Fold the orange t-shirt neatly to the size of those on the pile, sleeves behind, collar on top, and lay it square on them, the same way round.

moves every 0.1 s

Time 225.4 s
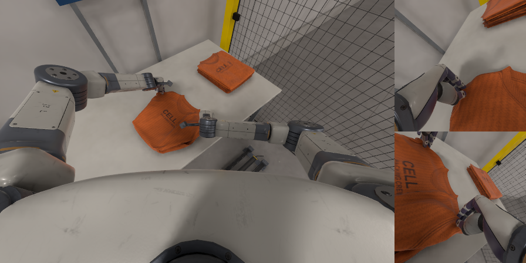C563 R506660341500600509503491600000t515544622i518559626m503557626r488551622l472553609e587604295 L443661402500600510497510401000t514465624i521450626m502450625r488452622l472451609e409569314 E500563

R495473492504500500500 L494474495504500499500i497522489
R492472491505500499500e496495507 L492473494504500500500
R491472489505500499500 L492473492505500500500
R489473488505500500500 L490473491505500500500
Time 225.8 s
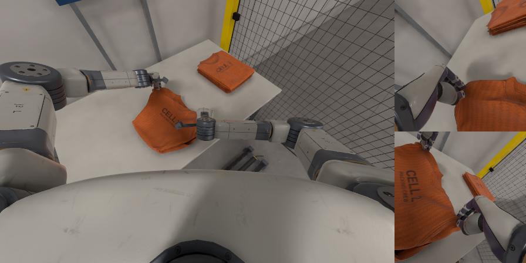C563 R503649337501599516503484599000t515544622i518559626m503557626r488551622l472553609e586603297 L440649399500599516497516401000t514465624i521450626m502450625r488452622l472451609e399564310 E500563

R489475487504500500500 L489474490505500499500
R488475487504500500500 L487475489504500499500e476487485
R488476486504500499500 L487476489504500500500e478487485
R487478486505500500500 L487478489504501500500e479489484
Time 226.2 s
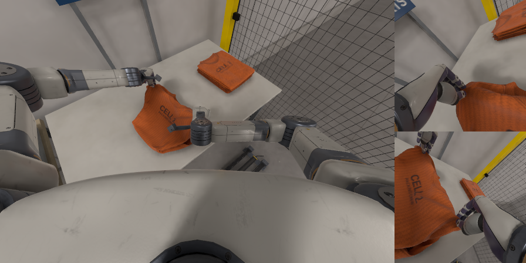C563 R498639332501598522503478597000t515544622i518559626m503558626r488551622l472553609e582603299 L435639395500597523497523403000t514465624i521450626m502450625r488452622l472451609e389559304 E500563

R488479487504501500500 L488479489504500500500e480492483
R489481488504501500500 L488482490504500500500e482493484
R489483489503500499500 L490484490503500500500e484494485
R491487491503500499500 L491487492503500500500e487496487
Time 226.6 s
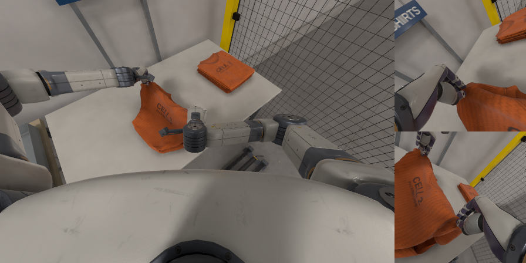C563 R494631327501596527503473596000t515544622i518560626m503558626r488551622l472553609e575603301 L431632391501596528497528404000t514465624i521450626m502450625r488452622l472451609e382556298 E500563

R492488493 L492488494e490494490
R496493495501500500500 L495494496501500500500
hold
L501499500
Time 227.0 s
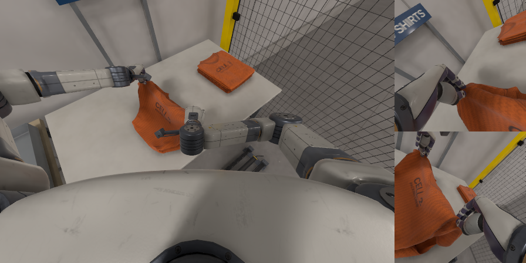C563 R492628325501596529503471596000t515544622i518560626m503558626r488551622l472553609e572603302 L429629390501596529497529404000t514465624i521450626m502450625r488452622l472451609e379554295 E500563

hold
hold
hold
hold
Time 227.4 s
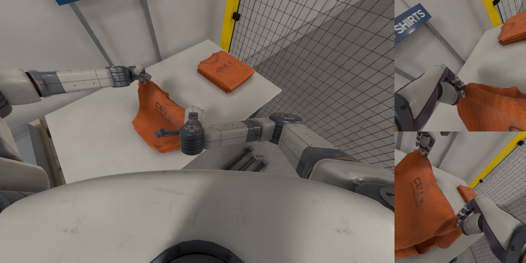C563 R492629325501596529503471596000t515544622i518560626m503558626r488551622l472553609e572603302 L429629390501596529497529404000t514465624i521450626m502450625r488452622l472451609e379554295 E500563

hold
hold
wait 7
B497504500
B492510500
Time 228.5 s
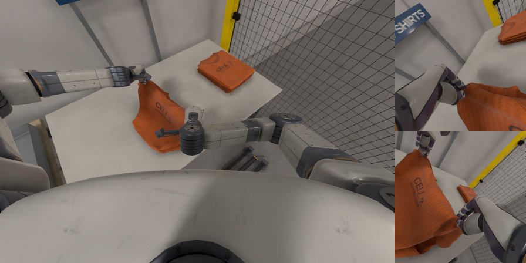C564 R492629325501596528504471596000t515544622i518560626m503558626r488551622l472553609e572603302 L429629390500596529497529404000t514465624i521450626m502450625r488452622l472451609e379554295 E500563

B485519500
B479527500
B473534500
R497499498 B468540499
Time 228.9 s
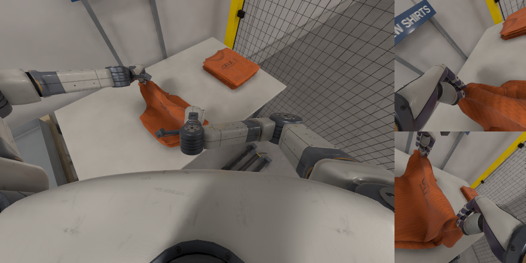C564 R492629325501596529503471596000t515544622i518560626m503558626r488551622l472553609e574603303 L429629390501596529497529404000t514465624i521450626m502450625r488452622l472451609e381554296 E500563

B464545499
B461549499
B459552500
B457555499
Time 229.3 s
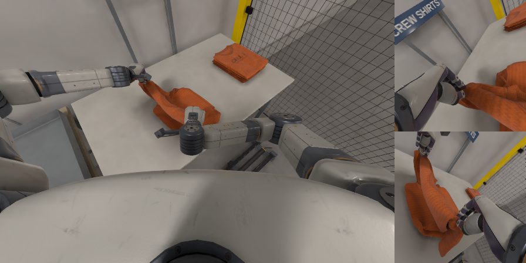C564 R492629325501596529503471596000t515544622i518560626m503558626r488551622l472553609e574603304 L429629390501596529497529404000t514465624i521450626m502450625r488452622l472451609e382554297 E500563

B456555499
B456554499
B458552500
B461549500
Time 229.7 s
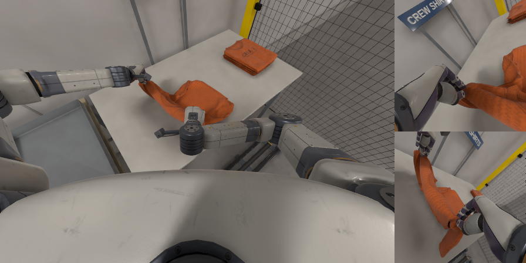C563 R492628326501596529503471596000t515544622i518560626m503558626r488551622l472553609e575603305 L429629390501596529497529404000t514465624i521450626m502450625r488452622l472451609e382554298 E500563

B464545500
B468540499
B473533499
B478527500
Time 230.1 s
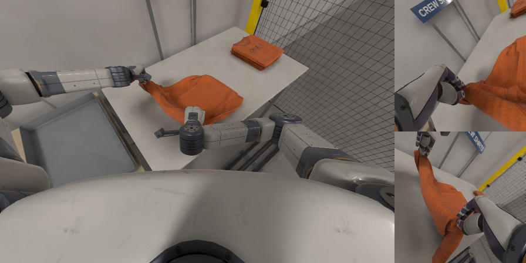C563 R492628326502596529503471596000t515544622i518560626m503558626r488551622l472553609e574603304 L429629390501596529497529404000t514465624i521450626m502450625r488452622l472451609e381554297 E500563

B485520500
B491511500
hold
hold
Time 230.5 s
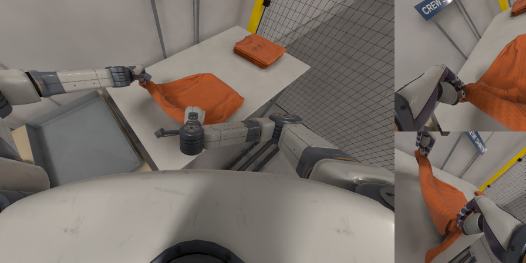C563 R492629326502596529503471596000t515544622i518560626m503558626r488551622l472553609e572603302 L429629390501596529497529404000t514465624i521450626m502450625r488452622l472451609e380554295 E500563

hold
hold
hold
hold
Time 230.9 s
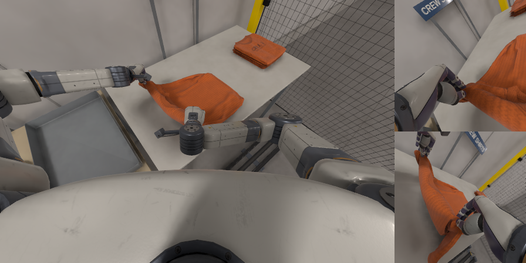C563 R492629325501596529503471596000t515544622i518560626m503558626r488551622l472553609e572603302 L429629390501596529497529404000t514465624i521450626m502450625r488452622l472451609e379554295 E500563

hold
hold
hold
hold
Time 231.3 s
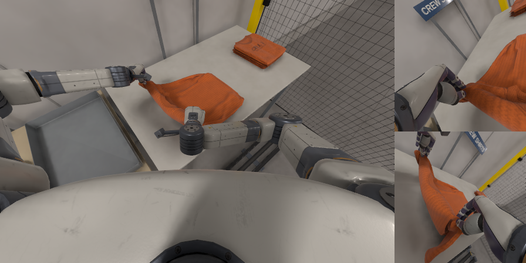C564 R492629325501596529503471596000t515544622i518560626m503558626r488551622l472553609e572603302 L429629390501596529497529404000t514465624i521450626m502450625r488452622l472451609e379554295 E500563

hold
hold
hold
hold
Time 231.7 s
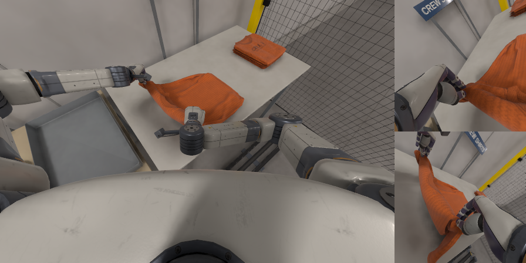C563 R492629325501596529503471596000t515544622i518560626m503558626r488551622l472553609e572603302 L429629390501596529497529404000t514465624i521450626m502450625r488452622l472451609e379554295 E500563

hold
hold
hold
hold
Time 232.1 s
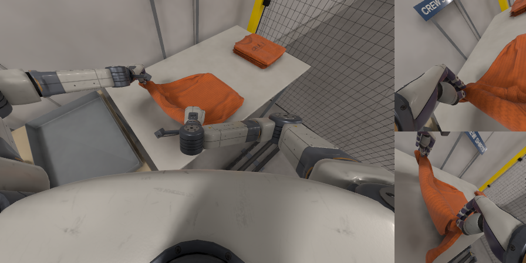C563 R492629325501596529503471596000t515544622i518560626m503558626r488551622l472553609e572603302 L429629390501596529497529404000t514465624i521450626m502450625r488452622l472451609e379554295 E500563

hold
R502494501501500500500 L502494502501501500500
R503487502502501500500 L505487504502501500500
R504482502503501500500 L507482506503502500500
R504481502503501500500 L507481506503502500500
